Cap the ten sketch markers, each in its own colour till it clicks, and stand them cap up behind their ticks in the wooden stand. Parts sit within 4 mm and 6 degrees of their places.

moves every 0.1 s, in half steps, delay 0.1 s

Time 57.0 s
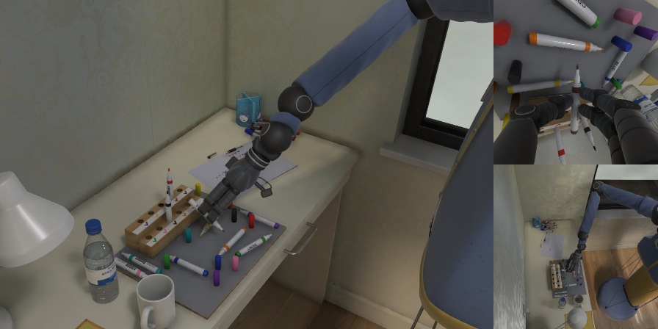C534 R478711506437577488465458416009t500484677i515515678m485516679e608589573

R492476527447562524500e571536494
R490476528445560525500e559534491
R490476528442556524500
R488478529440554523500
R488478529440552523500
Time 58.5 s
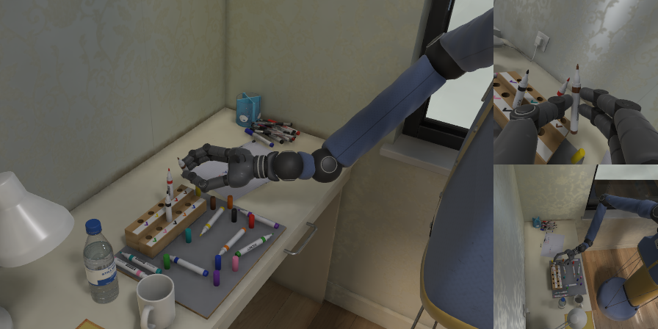C534 R462696531403513522517470594009t500484677i515515678m485516679e628628557

R477502508450524534500e475576450
R483502502466516525500e478556459
R492502498483510516500e487534475
hold
hold
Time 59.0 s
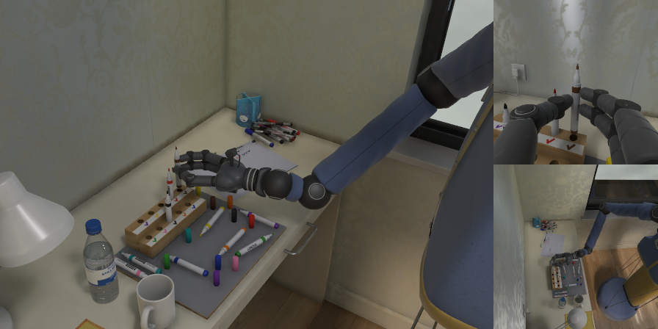C534 R458697533405503532532502595009t500484677i515515678m485516679e624640549

R501496497m500494498
R501498497
R501504497
R504508498
R504508498498500501500
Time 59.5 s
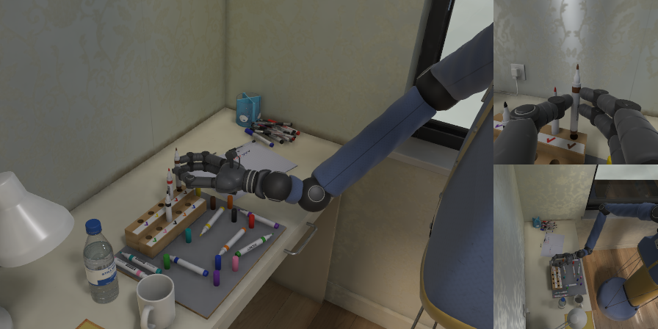C534 R458698532405502532532501595009t500484677i515515678m485515678e624641548

R501506497
R501506497
R501506497
R501506497
R501504497
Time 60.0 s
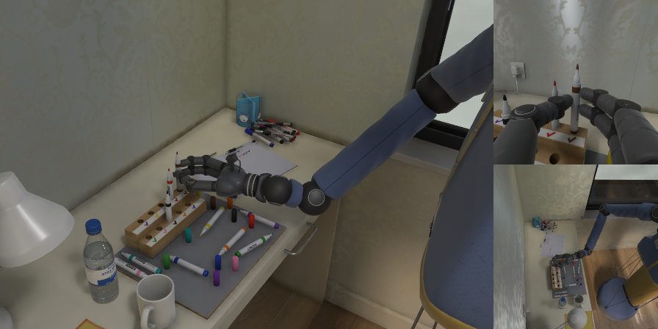C534 R459700533405502532532502595009t500484677i515515678m485515678e624642547

hold
R499498498
hold
hold
R501510497
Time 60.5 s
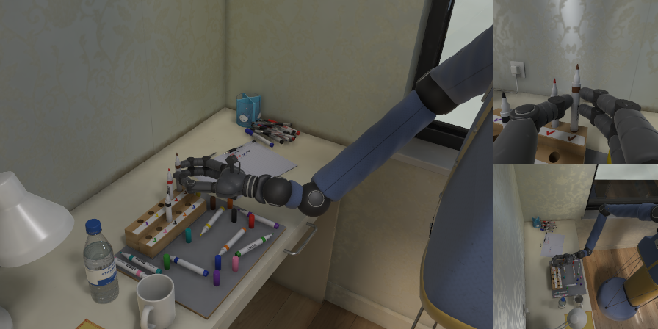C534 R459701533405502532532502595009t500484677i515515678m485515678e624643547

R501520497
R501522497
R501518497e493506495
R503514496
R501510497t500504498i500497499m500496498
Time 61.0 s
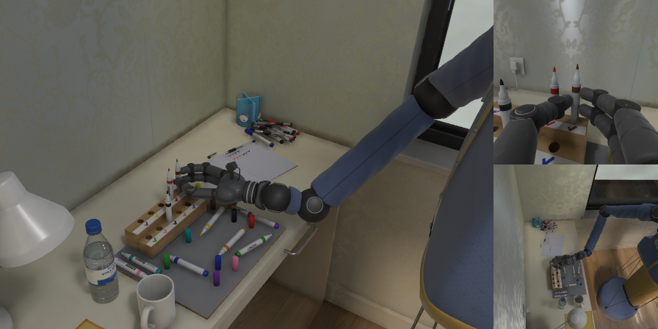C534 R459707533405502532532502595008t500484677i515515678m485515678e623645545

Rt500501500i500499500m500499500
Rt500499500i500501500m500501500
Rt500498500i500502500m500502500
Rt500497500i500503500m500503500
hold
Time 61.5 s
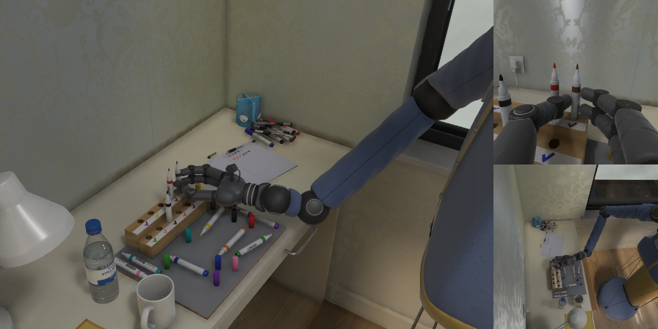C534 R459708533405502532532502595013t500482677i515517678m485517679e622646544

Rt500498500i500501500
hold
Rm500500499
Rt500500499
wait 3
R505494497504496495500
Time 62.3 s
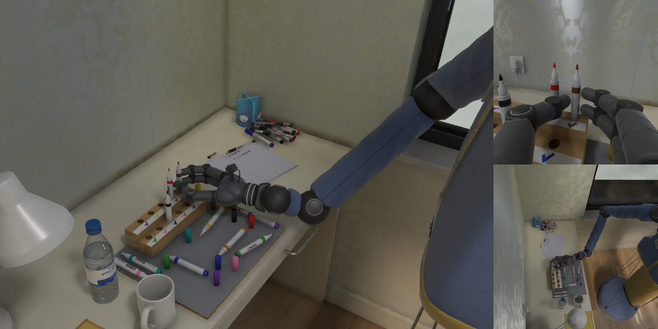C534 R459708533405502532532502595016t500480676i515518678m485519678e622646544

R513490495508492489500t500503499i500498499m500498499
R525484491515486481500t500501500i500499500m500499500
R535480488523478472500t500502500i500498500m500499500
R547478486532470462500t500504499i500496499m500497499e545390571
R559478480538462457500t500500501i500501500m500499500e549372574
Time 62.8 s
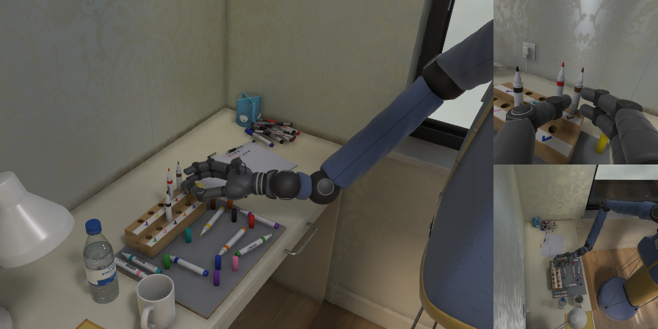C534 R465705531403515521519484597012t500482676i515516678m485517677e628635553

R566480479542458455500t500499501m500500501e550374564
R566486479543456457500i500502501e545384551
R565490477544454459500e537396539
R562492476544452459500e529406532
R558496478542450460500e514418526
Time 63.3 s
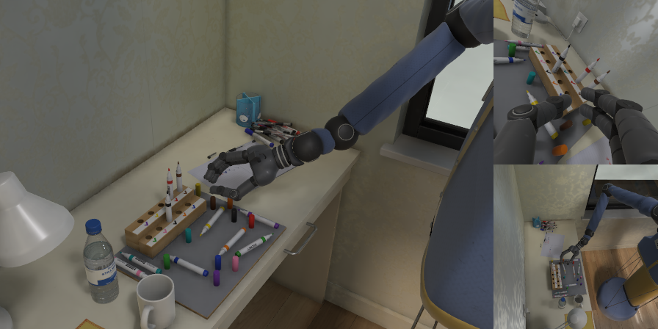C534 R484703524414551497465446576013t500482677i515517678m485517678e642601569

R554496478542448460500e501430522
R548500479540448460500e483444518
R542504482538448461500
R536506483537448460500
R530506484535448459500
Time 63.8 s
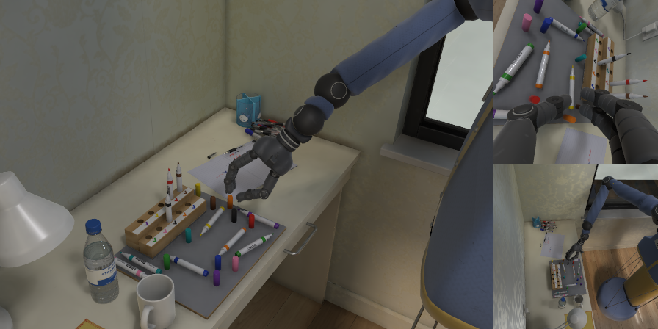C534 R496705519438577488424444531013t500482677i515517678m485517678e639589573

R525508487533448455500
R520510487532448454500e374482506
R512514489531444452500e347482498
R507514492527444449500e336496486
R502510495521454455500e354504478
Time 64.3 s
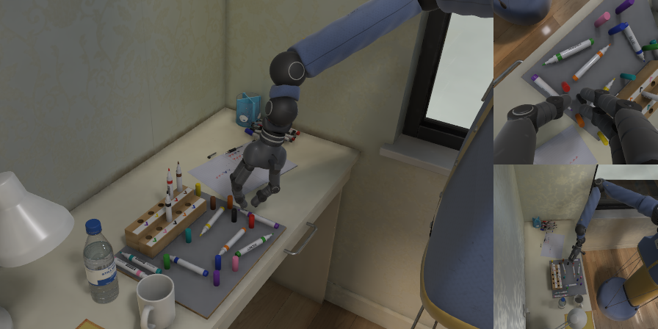C534 R503710516482598494407481468013t500482677i515517678m485517678e604584573

R498506496515468465500e383504476
R498502496509482479500
hold
hold
hold
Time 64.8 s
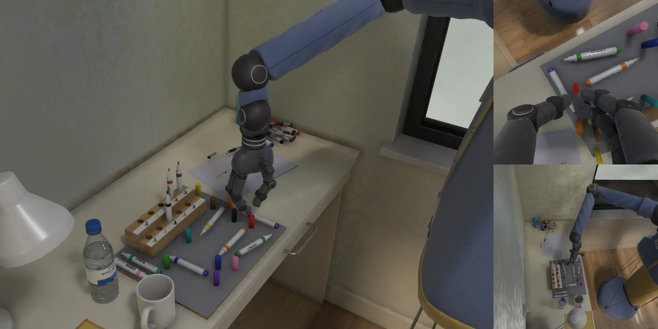C534 R504712516499600499412498453013t500482677i515517678m485517678e589585570

R500512496504498498500
R501528493505498497500
R501532493
R501528497
R502520499
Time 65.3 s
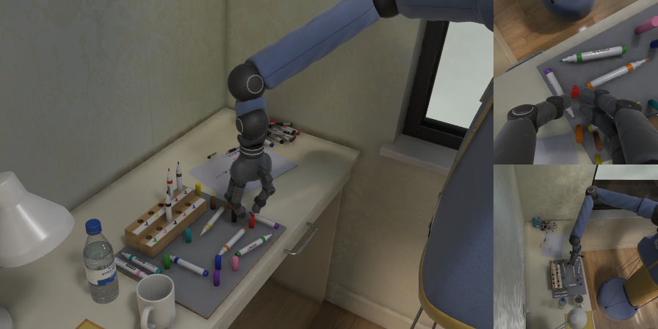C534 R503718515500600501412501453013t500482677i515517678m485517678e586588569

R502512499
R501506497
hold
hold
Rt500505500i500495500m500495500
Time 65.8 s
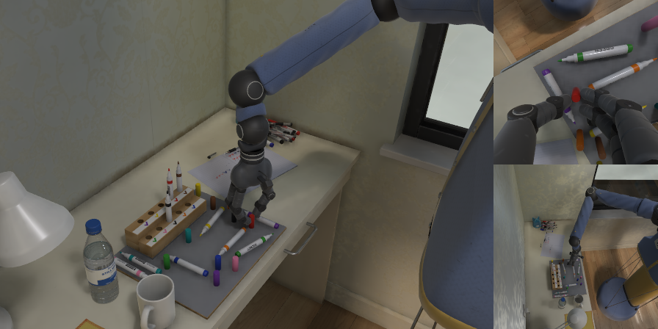C534 R504721515500600501412501453013t500482677i515517678m485517678e586590568

Rt500506500
Rt500506500i500494500m500494500
Rt500500499i500500499m500494499
Rm500494500
Rt500505498i500495498m500499499
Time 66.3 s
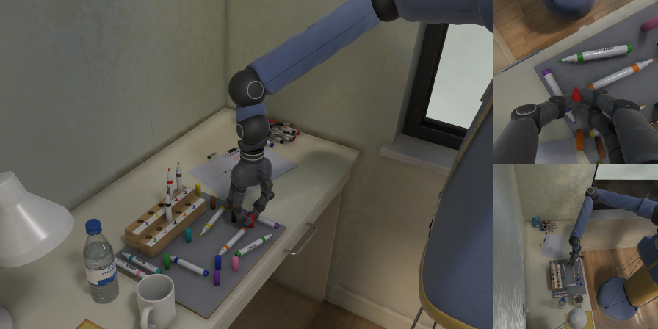C534 R504721515500600501412501453006t500484677i515516679m485509678e586590568

Rt500509498i500492498m500499499
Rt500508498
hold
R501494497t500505498
R501488497
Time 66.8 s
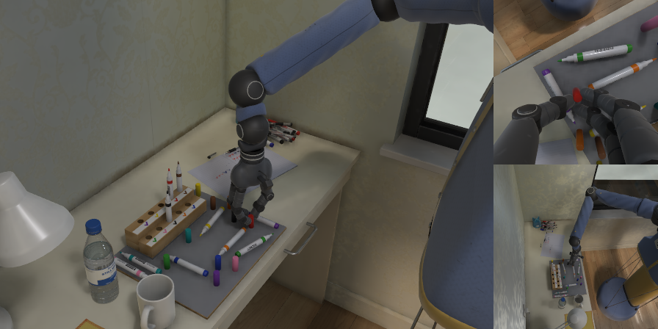C534 R504721515500600501412501453003t500487677i515516679m485508677e586590568

R501478497
R501468497
R501458497
R501454497e501474506
R499470498
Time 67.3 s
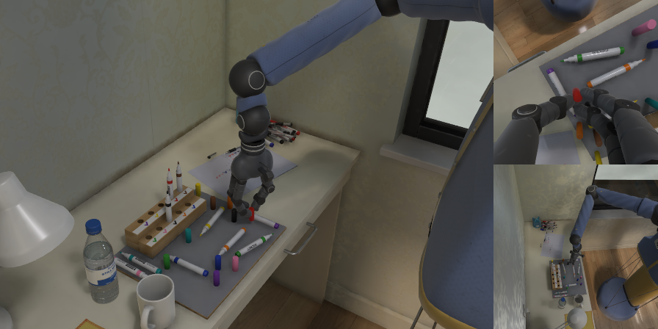C534 R504713515500600501412501453003t500487677i515516679m485508677e587587569

hold
hold
hold
R487480498497494499500t500506497i500490496m500499499
R468460499494486501500t500510496i500486495m500495498
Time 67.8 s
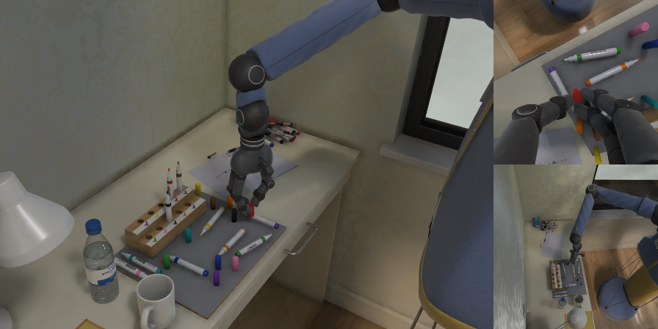C534 R502710515500600501413500451002t500487677i515516679m485508677e586584570

R440438502494482501500t500513494i500484494m500493497
R414426505494482501500
R399422506495482503500
R396424510495484503500i500483493e440462485
R395430515495486503500e435464480
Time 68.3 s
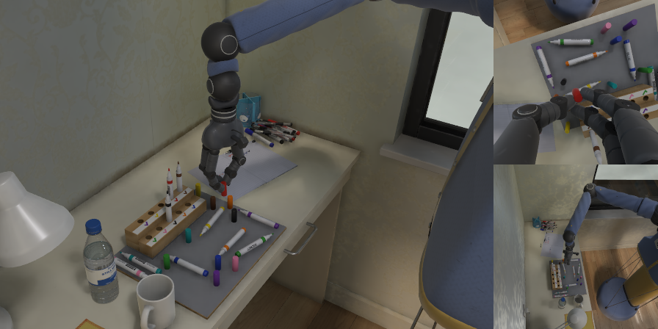C534 R479691517499600494422495437000t500488676i515516679m485503675e574575567

R392436519495486503500e433466477
R391448524495484503500e430472471
R392460531496484505500e428454468
R418478528496488505500e438446472
R450490520497492504500e457456480
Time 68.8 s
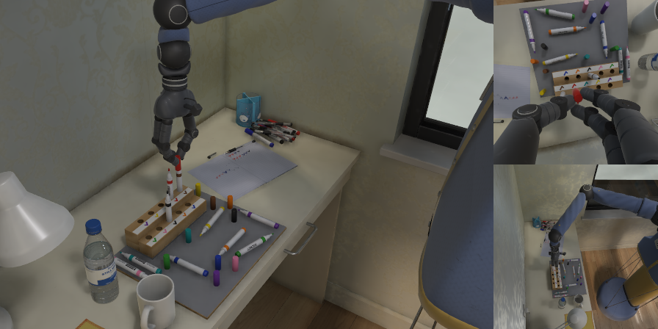C534 R452680524497599489431490428000t500488676i515516679m485502675e558566561

R481496510
R496494505
hold
hold
hold
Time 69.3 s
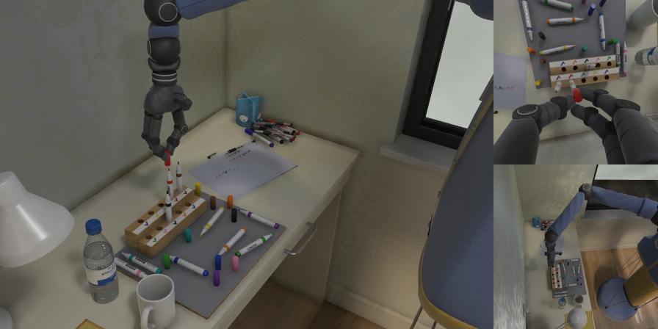C534 R448679526497599488433489426000t500488676i515516679m485502675e552560559

hold
R502498495
hold
hold
Rt500511496
hold
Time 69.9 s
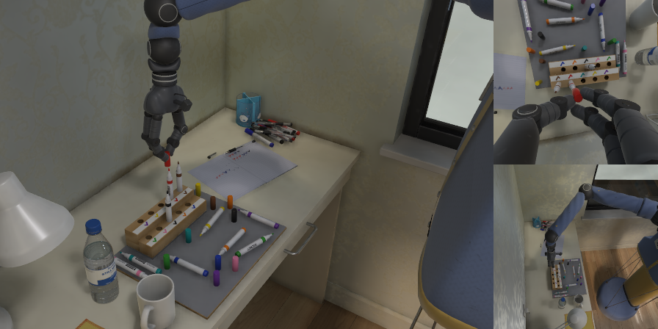C534 R448679526496599488433489426000t500488676i515516679m485502675e553560559

R501498497
R503500501503500501500
R504502503
R505504502
R504506498502500499500
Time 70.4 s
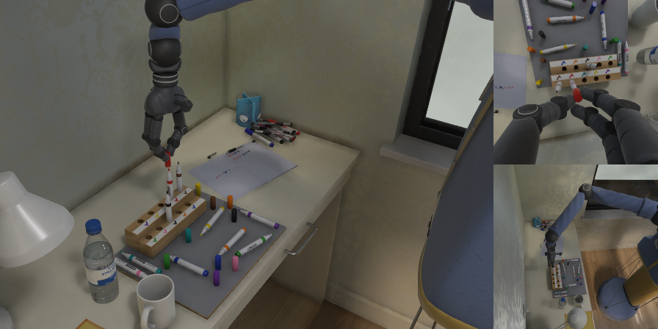C534 R448680527496599489433489426000t500488677i515516679m485502675e553560559

R501508497
R501510497
R501516497
R501520497
R501522497
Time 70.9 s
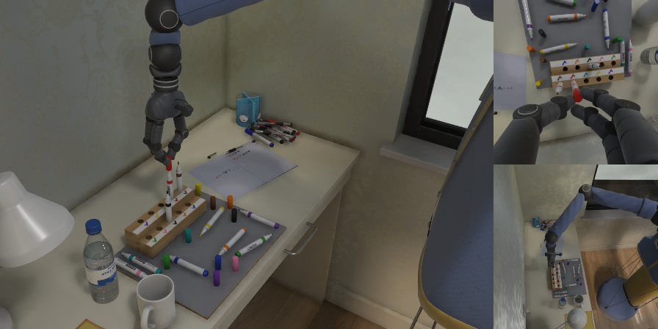C534 R449684527497599490433490426000t500488677i515516679m485502675e552563558

R501520497
R500518496
R500514496
R501512497
R502510499
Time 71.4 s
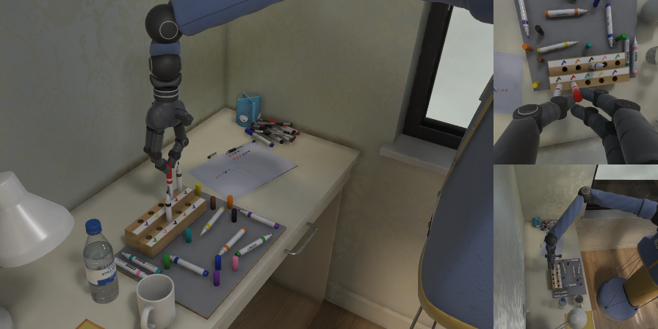C534 R448690527497599490433490426000t500488676i515516679m485502675e551565558

R504510498
R503508496
R501498497
R502488499e500492500
R504478498e501486502
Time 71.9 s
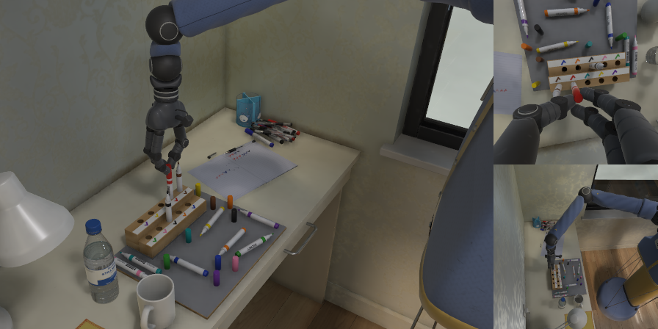C534 R448690527497599489433490426000t500488676i515516679m485502675e551565558

R503470496i500482492
R503478496
hold
R501496497
hold
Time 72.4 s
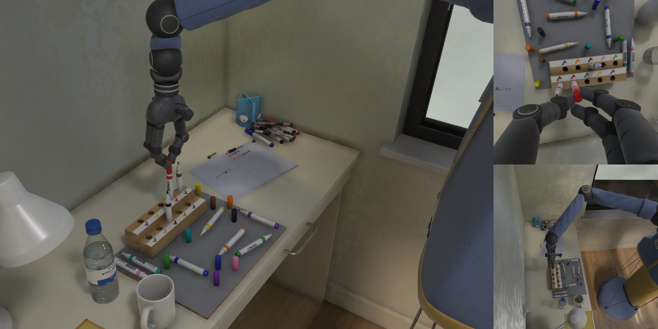C534 R449686527496599490433490426000t500488677i515516679m485502675e552563558

hold
hold
hold
R501494497
hold
hold
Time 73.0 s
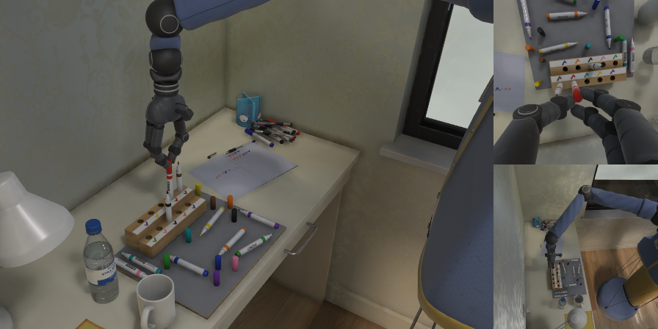C534 R449686527497599490433490426000t500488677i515516679m485502675e552563558

hold
R501510497
R501520497
R501518497
R501508497t500508497i500486495m500499500
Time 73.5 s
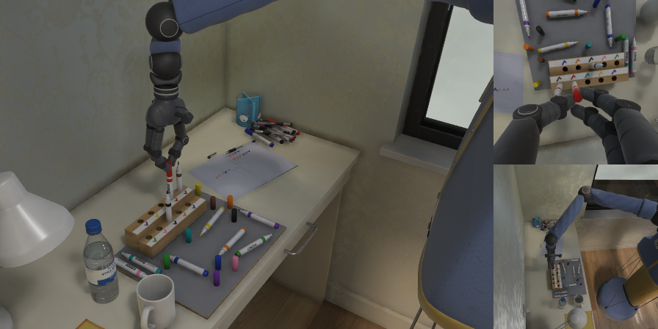C534 R448689527497599490433490426000t500488677i515516679m485502675e551565558

Rt500503499i500495499
Rt500499500i500501500m500501500
Rt500498500i500502500m500502500
Rt500497500i500503499m500504500
Rt500496499i500504499m500505500
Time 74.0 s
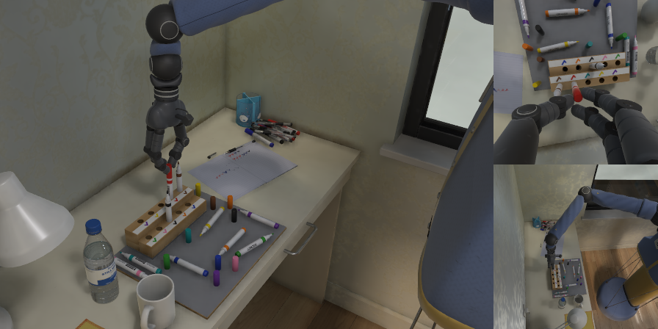C534 R449689527497599490433490426003t500486677i515519679m485504675e551565558

Rt500493499i500505499m500512501
Ri500502500m500512503
Ri500498500m500510503
hold
Rm500503501
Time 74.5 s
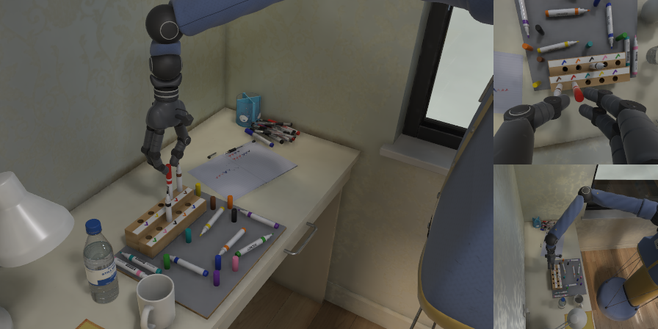C534 R448690527497599490433490426018t500479676i515520678m485518678e551565558

hold
hold
hold
R504492495500496500500i500499499m500499499
R508486494501490502500t500504499i500495499m500496499
R511476492501482502500t500501500i500499500m500499500
